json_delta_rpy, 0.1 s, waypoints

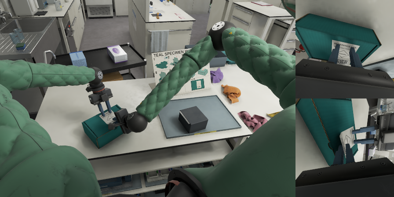R 709 117 104, 77 28 -57, 54 19 82, 8. L 796 146 95, -32 -11 -94, 33 -94 0, 30. Base. Camera 43 235 774, 72 -31 -62, -39 -92 2

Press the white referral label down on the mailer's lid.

{"right": {"position": {"x": -0.6, "y": -0.4, "z": 1.5}, "rotation": {"roll": -0.5, "pitch": -0.1, "yaw": -0.6}, "grip": 0.08}, "left": {"position": {"x": 0.4, "y": 0.3, "z": -5.4}, "rotation": {"roll": 0.3, "pitch": 0.0, "yaw": 0.5}}, "base": {"forward": 0.0, "left": -0.1, "turn_left": 0.0}}
